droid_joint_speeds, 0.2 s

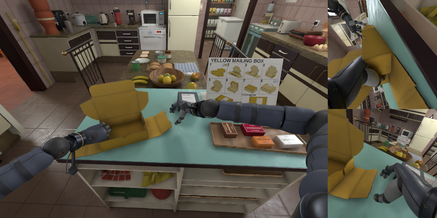R joints 75 66 -91 109 39 -33 80, 594 -242 63, 24 38 -89, 97 -9 22, 59, tips 15 8 124, 23 81 126, 6 81 125, -10 40 66, -21 39 59. L joints 58 45 -75 95 63 -20 -62, 637 112 22, 82 -6 -58, 7 100 -1, 0, tips 12 -43 122, 16 -55 125, 4 -54 125, -12 -53 121, -28 -51 109. Torso joints 654. Base. Head -19 40. Camera 127 -28 536, 73 -25 -64, -32 -95 0

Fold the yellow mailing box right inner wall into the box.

[-0.27, 0.04, 0.11, -0.05, -0.23, 0.22, 0.40, 0.49, 0.002, 0.030, -0.006, 0.000, -0.040, -0.005, 0.000, -0.023, -0.005, -0.001, -0.001, -0.008, -0.003, 0.000, -0.007, 0.00, 0.00, 0.00, 0.00, 0.00, 0.00, 0.00, 1.00, 0.000, 0.000, 0.000, 0.000, 0.000, 0.000, 0.000, 0.000, 0.000, 0.000, 0.000, 0.000, 0.000, 0.000, 0.000, 0.000, 0.000, 0.000, 0.00, 0.00, 0.00]
